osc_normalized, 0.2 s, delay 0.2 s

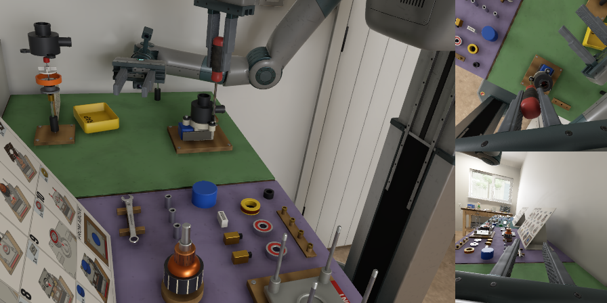R 655 -156 152, 26 97 0, 97 -26 0, 50. L 458 -144 217, 0 0 -100, 59 -80 0, 29. Base. Camera 734 712 484, -31 -82 -48, -95 30 10

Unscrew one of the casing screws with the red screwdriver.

[0.000, 0.000, 0.000, 0.000, 0.000, 0.000, 0.21, 0.003, 0.004, 0.002, 0.000, 0.001, -0.676, 0.98, 0.000, 0.000, 0.000]
